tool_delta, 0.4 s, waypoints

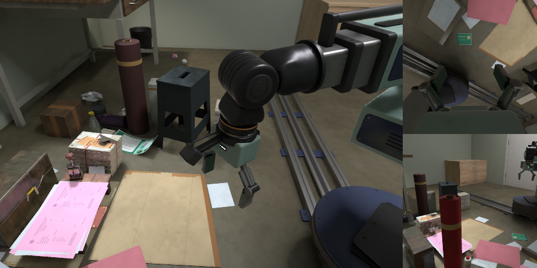R 52 381 373, -8 100 1, -62 -6 79, 96. Base. Camera 958, 1 56 83, 100 -2 0

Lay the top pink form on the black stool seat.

R494494602 B500500500
